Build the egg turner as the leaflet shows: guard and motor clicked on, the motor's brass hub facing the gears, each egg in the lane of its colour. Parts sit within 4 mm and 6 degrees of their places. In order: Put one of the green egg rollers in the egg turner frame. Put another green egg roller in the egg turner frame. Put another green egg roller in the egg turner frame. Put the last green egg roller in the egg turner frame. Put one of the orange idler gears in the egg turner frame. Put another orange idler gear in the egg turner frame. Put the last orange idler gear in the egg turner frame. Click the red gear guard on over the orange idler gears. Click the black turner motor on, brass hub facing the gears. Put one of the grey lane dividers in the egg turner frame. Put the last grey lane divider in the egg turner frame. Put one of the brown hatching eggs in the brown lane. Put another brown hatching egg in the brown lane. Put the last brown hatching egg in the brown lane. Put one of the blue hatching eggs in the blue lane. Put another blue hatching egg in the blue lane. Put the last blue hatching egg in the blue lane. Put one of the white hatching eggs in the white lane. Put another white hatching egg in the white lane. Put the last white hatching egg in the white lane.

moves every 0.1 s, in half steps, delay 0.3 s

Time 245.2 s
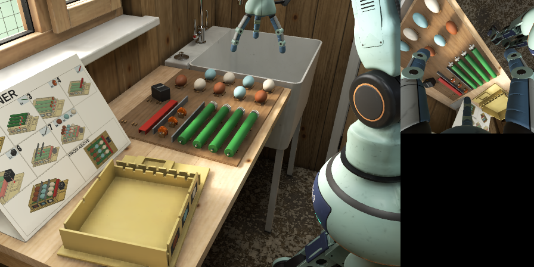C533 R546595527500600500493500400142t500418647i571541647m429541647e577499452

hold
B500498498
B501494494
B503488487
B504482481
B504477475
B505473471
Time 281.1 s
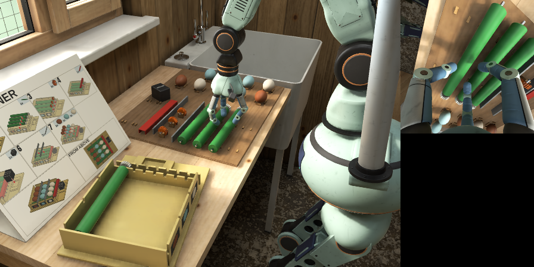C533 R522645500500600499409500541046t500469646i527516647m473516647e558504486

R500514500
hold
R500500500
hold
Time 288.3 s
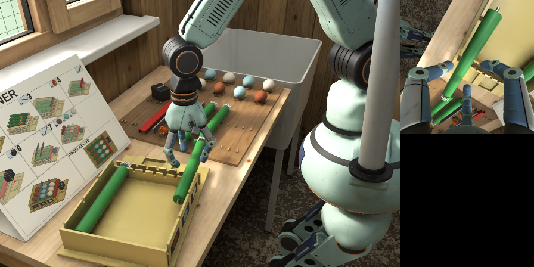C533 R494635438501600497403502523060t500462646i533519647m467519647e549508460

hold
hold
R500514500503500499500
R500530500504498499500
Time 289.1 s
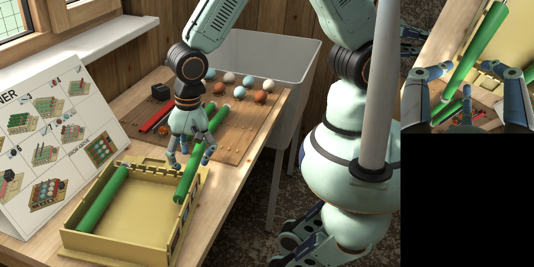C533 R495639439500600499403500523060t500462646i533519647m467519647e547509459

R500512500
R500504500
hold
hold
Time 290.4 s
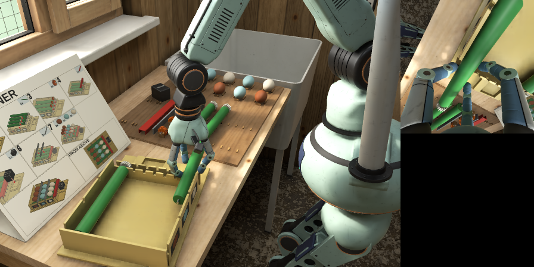C533 R495644439500600500403500523045t500471648i527516648m473516647e544512458

Rt500510497
Rt500511496i496496498m504496499
Rt500512495i497495498
R500498500t500513495i497495499m503496499
R500490500
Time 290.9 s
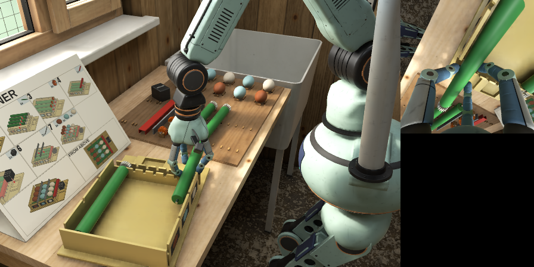C533 R495644439500600500403500523040t500475648i524516648m475516648e544512458

R500480500
R500470500
R500464500
R500476500
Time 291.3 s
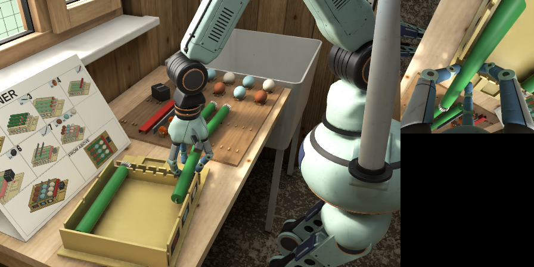C533 R495643439500600500403500523040t500477647i525518648m475518648e545511458

hold
hold
hold
R500498500
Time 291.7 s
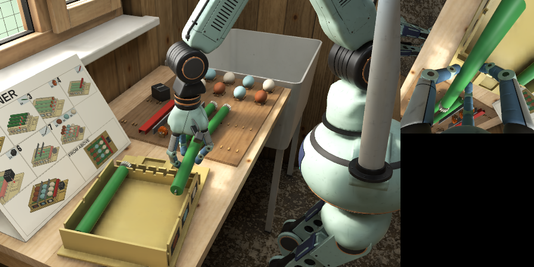C533 R495637439500600500403500523040t500477647i525518649m475518648e548509459

R498498493500500494500
R492496480497500484500
R485496469493500476500
R482496462492500469500
R482496460492502468500
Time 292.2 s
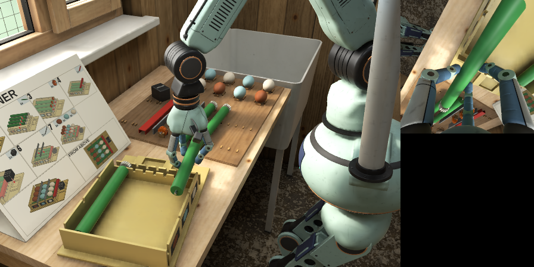C533 R495637438503600500403503523040t500477647i525518649m475518648e548509459

R481494457491502465500
R483494458491500465500
R483496458491500465500
R481496457491502467500
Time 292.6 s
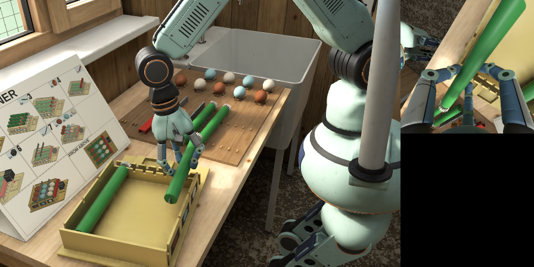C533 R492635429525597494406526523040t500477647i525518649m475518648e539516456

R481498459491502467500
R482502460491502465500
R482508460491502465500
R484516460492500469500
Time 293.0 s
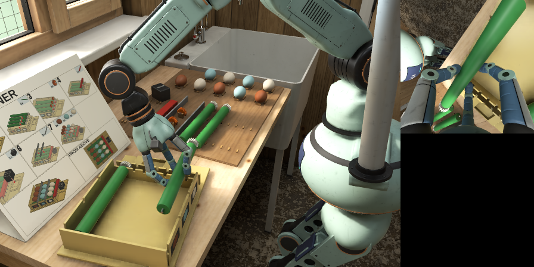C533 R488634420549586488416550521040t500477647i525518649m475518648e528530451

R485526465493500472500
R489534471493502476500
R493542483496502486500
R499536491498500493500
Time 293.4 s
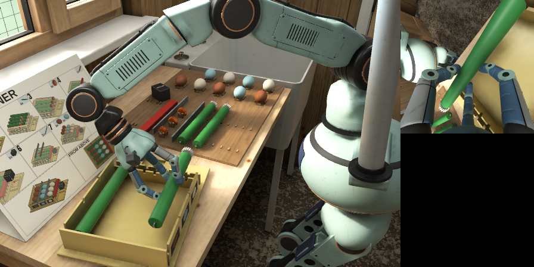C533 R485636411568571483431570517040t500478647i525518649m475519648e517549447

R499518497499500497500
R498506499
hold
R500500500
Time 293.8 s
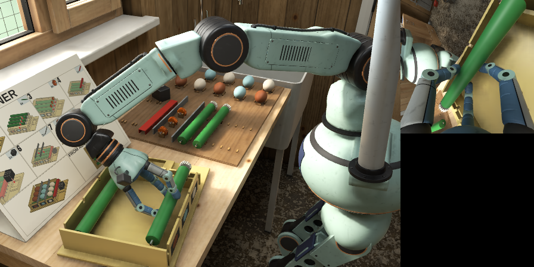C533 R484643408575564482439577516040t500478647i525518649m475519648e512566444

hold
hold
R504516499
R509532499498500499500
